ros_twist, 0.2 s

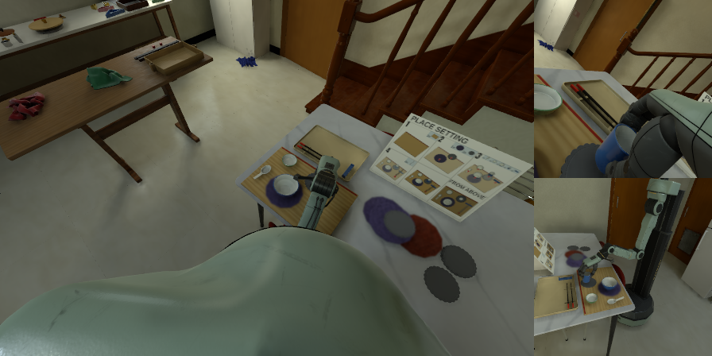R 649 -64 78, 30 -4 -95, 94 -14 31, 48, tips 20 21 149, 31 89 150, 8 89 149, -14 52 67. Base. Camera 96 21 810, 51 17 -84, 31 -95 0

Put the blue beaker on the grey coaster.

twist: {linear: {x: -0.059, y: 0.017, z: -0.040}, angular: {x: -0.01, y: -0.03, z: 0.04}}
gripper: {position: 0.033}
thumb: {thumb_x: 0.000, thumb_y: 0.000, thumb_z: 0.000}
index: {index_x: 0.000, index_y: 0.000, index_z: 0.000}
middle: {middle_x: 0.000, middle_y: 0.000, middle_z: 0.000}
ring: {ring_x: 0.000, ring_y: 0.000, ring_z: 0.000}
cmd_vel: {linear: {x: 0.000, y: 0.000}, angular: {z: 0.00}}
